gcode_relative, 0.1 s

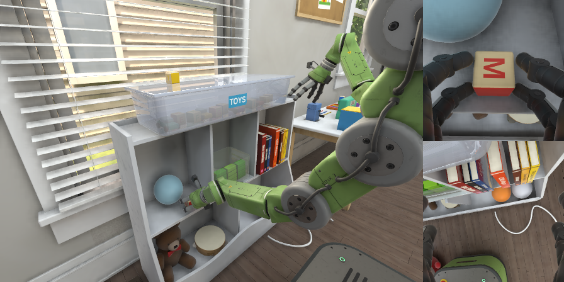R 497 -363 792, 49 10 -87, -15 -97 -20, 126, tips 18 -74 147, 18 74 147, -18 74 147, -18 -74 147. L 648 210 403, 77 0 -64, 0 -100 0, 42, tips 18 29 146, 18 -28 146, -18 -29 146, -18 29 146. Camera 37 581 970, 72 -58 -38, -64 -77 -3

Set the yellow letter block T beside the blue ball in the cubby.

T2 G91 G1 X0.0 Y0.0 Z0.0 A0.0 B0.0 C0.0 S45.5
T2 M100 (index) 0.0 -2.0 0.0
T2 M100 (middle) 0.0 -1.4 0.0
